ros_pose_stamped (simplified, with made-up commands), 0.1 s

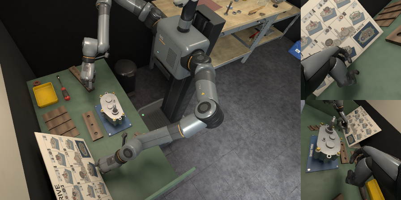R 556 -91 978, 0 0 -100, 65 76 0, 10, tips 18 28 108, 26 65 109, 6 44 75, -13 40 67. L 663 330 861, 6 -4 -100, -98 19 -7, 13, tips 18 -26 108, 26 -67 109, 6 -44 75, -13 -40 67. Base. Camera 689 599 1807, -37 -44 -82, -85 52 10
right_pose: {position: {x: 0.5561, y: -0.0913, z: 0.9785}, orientation: {x: 0.345, y: 0.939, z: 0.000, w: 0.000}}
right_gripper: {position: 0.0100}
right_thumb: {thumb_x: 0.0175, thumb_y: 0.0277, thumb_z: 0.1078}
right_index: {index_x: 0.0256, index_y: 0.0645, index_z: 0.1088}
right_middle: {middle_x: 0.0056, middle_y: 0.0439, middle_z: 0.0746}
right_ring: {ring_x: -0.0131, ring_y: 0.0402, ring_z: 0.0671}
left_pose: {position: {x: 0.6626, y: 0.3297, z: 0.8611}, orientation: {x: -0.637, y: 0.770, z: -0.034, w: 0.012}}
left_gripper: {position: 0.0131}
left_thumb: {thumb_x: 0.0176, thumb_y: -0.0259, thumb_z: 0.1078}
left_index: {index_x: 0.0258, index_y: -0.0669, index_z: 0.1091}
left_middle: {middle_x: 0.0056, middle_y: -0.0441, middle_z: 0.0745}
left_ring: {ring_x: -0.0131, ring_y: -0.0403, ring_z: 0.0666}
base: {forward: 0.0000, left: 0.0000, turn_left: 0.000}

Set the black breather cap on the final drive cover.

right_pose: {position: {x: 0.5560, y: -0.0909, z: 0.9787}, orientation: {x: 0.344, y: 0.939, z: 0.001, w: 0.001}}
right_gripper: {position: 0.0101}
right_thumb: {thumb_x: 0.0176, thumb_y: 0.0278, thumb_z: 0.1078}
right_index: {index_x: 0.0257, index_y: 0.0641, index_z: 0.1091}
right_middle: {middle_x: 0.0056, middle_y: 0.0433, middle_z: 0.0739}
right_ring: {ring_x: -0.0130, ring_y: 0.0402, ring_z: 0.0674}
left_pose: {position: {x: 0.6627, y: 0.3299, z: 0.8580}, orientation: {x: -0.637, y: 0.770, z: -0.034, w: 0.011}}
left_gripper: {position: 0.0133}
left_thumb: {thumb_x: 0.0174, thumb_y: -0.0261, thumb_z: 0.1079}
left_index: {index_x: 0.0257, index_y: -0.0667, index_z: 0.1087}
left_middle: {middle_x: 0.0056, middle_y: -0.0441, middle_z: 0.0748}
left_ring: {ring_x: -0.0131, ring_y: -0.0403, ring_z: 0.0672}
base: {forward: -0.0002, left: 0.0000, turn_left: 0.000}
